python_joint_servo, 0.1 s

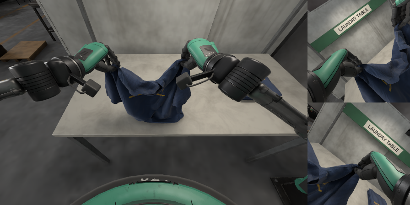R joints 32 51 -37 144 8 -70 54, 457 -105 348, 59 13 -80, 78 17 60, 0, tips 21 46 122, 17 58 125, 5 39 120, -13 48 122, -28 50 110. L joints 65 80 -70 143 16 -42 72, 450 135 337, 55 -23 -80, -74 31 -60, 0, tips 14 -41 125, 22 -53 126, 5 -51 127, -12 -47 122, -28 -49 109. Torso joints 343. Base. Head 0 50. Camera 93 0 593, 61 0 -79, 0 -100 0
right.servo_j([0.556, 0.892, -0.640, 2.511, 0.145, -1.228, 0.948])
right.gripper.move(0.000)
right.move_thumb(0.021, 0.046, 0.122)
right.move_index(0.017, 0.058, 0.125)
right.move_middle(0.005, 0.039, 0.120)
right.move_ring(-0.013, 0.048, 0.122)
right.move_little(-0.028, 0.050, 0.110)
left.servo_j([1.128, 1.398, -1.219, 2.504, 0.277, -0.738, 1.253])
left.gripper.move(0.000)
left.move_thumb(0.014, -0.041, 0.125)
left.move_index(0.022, -0.053, 0.126)
left.move_middle(0.005, -0.051, 0.127)
left.move_ring(-0.012, -0.047, 0.122)
left.move_little(-0.028, -0.049, 0.109)
torso.move(0.343)
base.move(0.000, 0.000, 0.000)
head.move(0.001, 0.873)

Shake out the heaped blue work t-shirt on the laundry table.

right.servo_j([0.603, 0.877, -0.621, 2.496, 0.180, -1.248, 0.927])
right.move_thumb(0.020, 0.075, 0.105)
right.move_index(0.019, 0.038, 0.117)
right.move_middle(0.005, 0.038, 0.119)
left.servo_j([1.161, 1.389, -1.194, 2.487, 0.330, -0.743, 1.230])
left.gripper.move(0.001)
left.move_thumb(0.020, -0.080, 0.103)
left.move_index(0.019, -0.031, 0.115)
left.move_middle(0.005, -0.036, 0.119)
left.move_ring(-0.012, -0.048, 0.122)
left.move_little(-0.028, -0.050, 0.109)
